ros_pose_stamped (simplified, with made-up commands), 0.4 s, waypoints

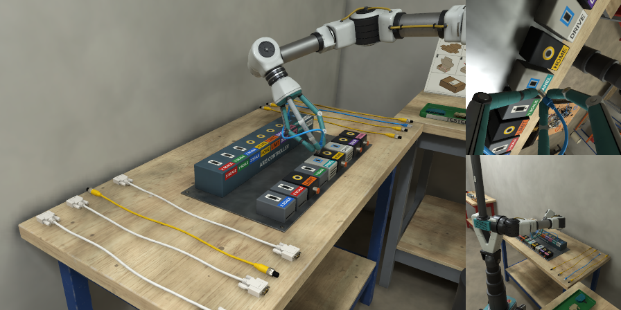R 482 -124 89, -55 35 -75, -66 37 66, 14, tips 0 -17 200, 10 7 202, -10 6 203. Base. Camera 534 947 532, 15 -90 -41, -99 -17 0
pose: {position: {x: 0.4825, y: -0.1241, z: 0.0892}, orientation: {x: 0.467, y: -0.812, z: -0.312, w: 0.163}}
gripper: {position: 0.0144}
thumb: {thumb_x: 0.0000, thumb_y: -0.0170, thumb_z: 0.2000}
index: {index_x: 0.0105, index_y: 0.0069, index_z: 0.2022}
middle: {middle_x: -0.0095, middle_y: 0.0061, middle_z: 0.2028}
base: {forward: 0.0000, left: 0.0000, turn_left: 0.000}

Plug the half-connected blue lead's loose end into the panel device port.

pose: {position: {x: 0.4816, y: -0.1232, z: 0.0816}, orientation: {x: 0.466, y: -0.812, z: -0.313, w: 0.162}}
gripper: {position: 0.0000}
index: {index_x: 0.0061, index_y: 0.0060, index_z: 0.2017}
middle: {middle_x: -0.0045, middle_y: 0.0064, middle_z: 0.2015}
base: {forward: 0.0000, left: 0.0001, turn_left: 0.000}
